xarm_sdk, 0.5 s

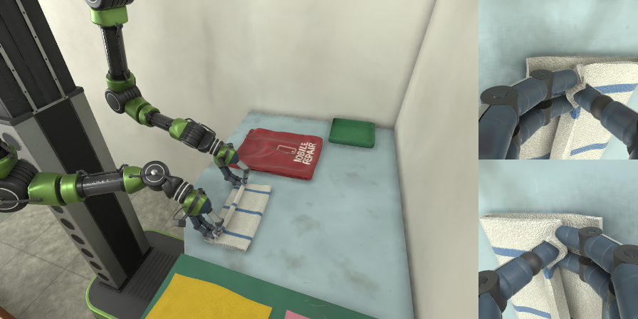R 478 -52 34, 41 0 -91, -91 1 -41, 0, tips 0 -8 144, 12 6 146, -12 6 147. L 464 183 27, 40 0 -92, 91 11 40, 0, tips 0 19 142, 12 6 142, -12 6 143. Base. Camera 768 -481 676, -33 73 -60, 93 37 -6
right.set_servo_cartesian([478.1, -52.2, 33.6, -156.0, 0.3, -90.4])
right.set_gripper_position(0)
right.move_thumb(0.0, -7.6, 144.0)
right.move_index(11.5, 6.2, 146.0)
right.move_middle(-11.5, 5.8, 146.6)
left.set_servo_cartesian([463.7, 183.2, 26.5, 156.4, 2.5, 95.7])
left.set_gripper_position(0)
left.move_thumb(0.0, 19.3, 142.2)
left.move_index(11.5, 6.3, 142.4)
left.move_middle(-11.5, 6.4, 142.7)
base.move(0.0, 0.0, 0.0)

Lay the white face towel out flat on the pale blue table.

right.set_servo_cartesian([476.1, -52.3, 34.5, -152.0, 0.3, -90.2])
right.move_thumb(0.0, 23.2, 122.8)
right.move_index(11.5, -20.1, 130.4)
right.move_middle(-11.5, -21.9, 130.6)
left.set_servo_cartesian([461.1, 183.0, 26.3, 152.4, 2.8, 94.9])
left.move_thumb(0.0, -6.7, 129.2)
left.move_index(11.5, 23.2, 131.1)
left.move_middle(-11.5, 23.9, 130.9)
base.move(0.0, 0.1, 0.0)
